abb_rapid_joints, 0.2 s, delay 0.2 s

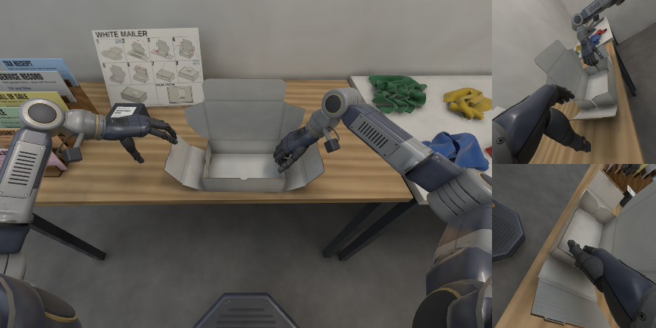R joints 39 71 -78 74 85 -80 -50, 527 -166 845, -2 -25 -97, 14 96 -25, 0, tips 65 96 80, 23 80 105, 5 84 111, -13 78 106, -32 69 91. L joints 65 58 -60 84 98 -80 -55, 509 250 934, 14 -28 -95, -42 85 -31, 94, tips 15 8 124, 21 -101 125, 4 -103 126, -13 -104 122, -28 -102 103. Torso joints 521. Base. Head 0 52. Camera 108 0 1376, 62 0 -78, 0 -100 0
T_ROB_R: MoveAbsJ [38.6,70.7,-78.1,74.4,84.6,-80.4,-50.1], vmax, fine, tool0;
T_ROB_R: g_MoveTo 0.0;
T_ROB_R: Set_thumb [64.7,95.7,79.8];
T_ROB_R: Set_index [23.1,80.4,104.7];
T_ROB_R: Set_middle [5.0,84.3,111.1];
T_ROB_R: Set_ring [-13.2,78.3,105.9];
T_ROB_R: Set_little [-31.7,68.5,91.3];
T_ROB_L: MoveAbsJ [64.6,57.9,-59.7,84.3,98.3,-80.5,-55.1], vmax, fine, tool0;
T_ROB_L: g_MoveTo 94.5;
T_ROB_L: Set_thumb [15.0,7.5,124.2];
T_ROB_L: Set_index [21.2,-100.7,125.3];
T_ROB_L: Set_middle [3.7,-103.2,125.5];
T_ROB_L: Set_ring [-12.6,-103.7,121.8];
T_ROB_L: Set_little [-27.8,-101.7,103.5];
Set_torso [521.1];
Set_base [0.0,0.0,0.0];
Set_head [-0.1,51.6];

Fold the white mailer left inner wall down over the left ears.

T_ROB_R: MoveAbsJ [38.0,70.8,-78.6,73.5,84.3,-80.8,-49.9], vmax, fine, tool0;
T_ROB_R: Set_index [23.2,81.3,105.7];
T_ROB_R: Set_middle [4.8,85.0,111.9];
T_ROB_R: Set_ring [-13.7,78.7,106.6];
T_ROB_R: Set_little [-31.4,69.0,91.0];
T_ROB_L: MoveAbsJ [73.2,45.4,-60.2,78.3,98.8,-79.9,-71.0], vmax, fine, tool0;
T_ROB_L: g_MoveTo 86.5;
T_ROB_L: Set_thumb [15.0,3.0,124.9];
T_ROB_L: Set_index [21.2,-96.7,125.5];
T_ROB_L: Set_middle [3.7,-100.9,125.6];
T_ROB_L: Set_ring [-12.5,-98.6,121.8];
T_ROB_L: Set_little [-27.9,-98.3,104.9];
